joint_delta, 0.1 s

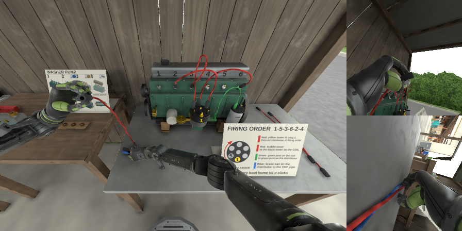R joints 49 -5 -86 53 -106 14 82, 508 226 24, 76 36 -54, -49 86 -11, 35, tips 15 22 125, 22 74 124, 6 71 126, -10 40 66, -22 39 59. L joints 75 81 -87 99 38 71 99, 403 269 487, -13 -99 5, -51 3 -86, 14, tips 15 -32 124, 24 -60 126, 6 -61 125, -10 -43 56, -22 -42 51. Torso joints 400. Base. Head 0 41. Camera 106 3 677, 75 0 -66, 0 -100 0

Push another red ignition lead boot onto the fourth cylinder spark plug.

R500499500499500499499503t500500500i500506500m500500500r500500500l500500500 L500500500500500500500486t502480493i498512496m499508497r500501500l501500500 B500500500
